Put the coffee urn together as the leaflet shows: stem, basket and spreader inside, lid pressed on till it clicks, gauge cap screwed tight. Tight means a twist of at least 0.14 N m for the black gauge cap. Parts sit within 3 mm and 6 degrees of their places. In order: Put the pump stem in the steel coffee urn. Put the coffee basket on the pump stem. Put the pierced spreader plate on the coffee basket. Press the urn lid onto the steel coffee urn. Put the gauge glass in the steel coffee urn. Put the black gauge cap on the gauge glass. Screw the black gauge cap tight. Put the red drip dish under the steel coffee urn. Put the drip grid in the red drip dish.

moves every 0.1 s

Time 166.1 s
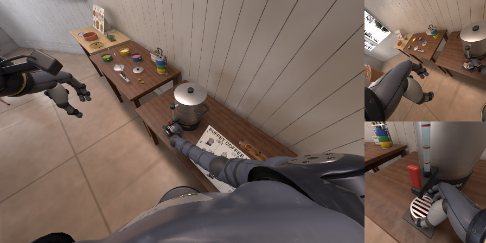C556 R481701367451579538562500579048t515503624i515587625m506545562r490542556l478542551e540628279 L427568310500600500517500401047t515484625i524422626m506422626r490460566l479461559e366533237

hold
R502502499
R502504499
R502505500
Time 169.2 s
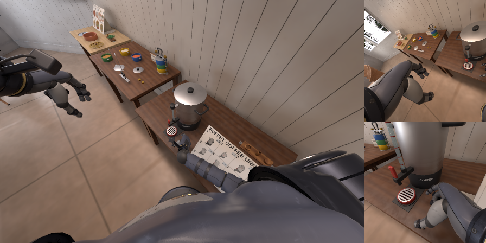C556 R494689339452579538562500578056t515498624i515595625m506543574r490540566l479539560e565633256 L427568310500600500517500401047t515484625i524422626m506422626r490460566l479461559e366533237

R507489483
R503496493
hold
hold
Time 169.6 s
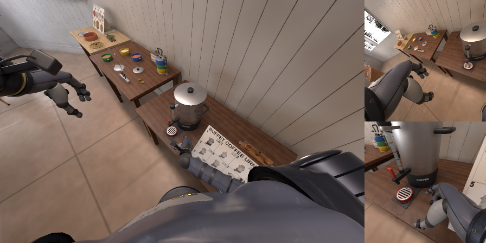C556 R496686334452579538562500578056t515498624i515595625m506543574r490540566l479539560e569632252 L427568310500600500517500401047t515484625i524422626m506422626r490460566l479461559e366533237

hold
hold
hold
hold
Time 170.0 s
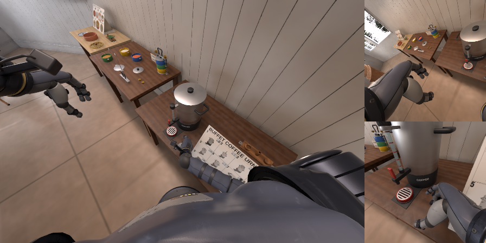C556 R496686334452579538562500578056t515498624i515595625m506543574r490540566l479539560e569632252 L427568310500600500517500401047t515484625i524422626m506422626r490460566l479461559e366533238

hold
hold
hold
hold
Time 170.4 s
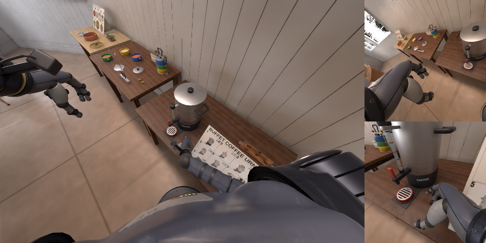C556 R496686334452579538562500578056t515498624i515595625m506543574r490540566l479539560e569632252 L427568310500600500517500401047t515484625i524422626m506422626r490460566l479461559e366533237

hold
hold
hold
hold
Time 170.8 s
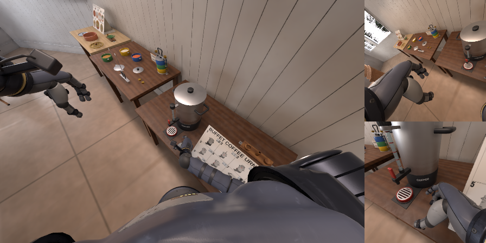C556 R496686334452579538562500578056t515498624i515595625m506543574r490540566l479539560e569632252 L427568310500600500517500401047t515484625i524422626m506422626r490460566l479461559e366533237

done
